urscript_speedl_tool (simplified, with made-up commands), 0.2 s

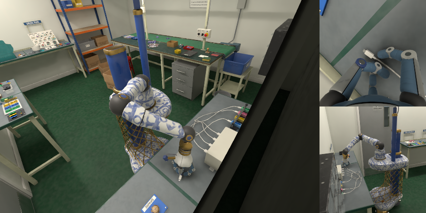R 57 754 353, -13 94 -31, 39 33 86, 31, tips 0 28 102, 18 10 133, -18 10 133. Base. Camera 759, -4 63 78, 100 7 0

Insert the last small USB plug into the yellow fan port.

speedl(in_tool([0.000, 0.000, 0.000, 0.00, 0.00, 0.00]), a=5)
rq_move(225)
set_thumb([0.000, 0.000, 0.000])
set_index([-0.051, -0.029, 0.009])
set_middle([0.049, -0.031, 0.009])
set_base([0.000, 0.000, 0.00])
